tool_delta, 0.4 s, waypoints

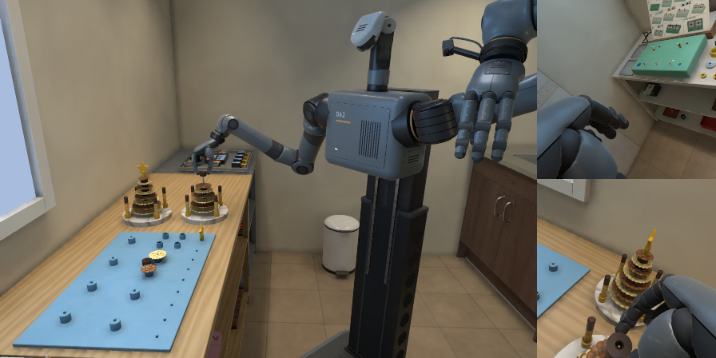R -260 408 1383, 4 94 -33, -100 3 -3, 12, tips 16 26 123, 25 65 125, 6 45 67, -13 41 60. L 331 120 573, 0 100 0, 53 0 85, 96, tips 17 13 122, 29 -106 123, 6 -107 125, -18 -107 121. Base. Camera 596, 0 30 95, 100 -1 0

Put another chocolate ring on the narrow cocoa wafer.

R491501526500500500488t502504499i500496499m500500499r500500500 B500500500
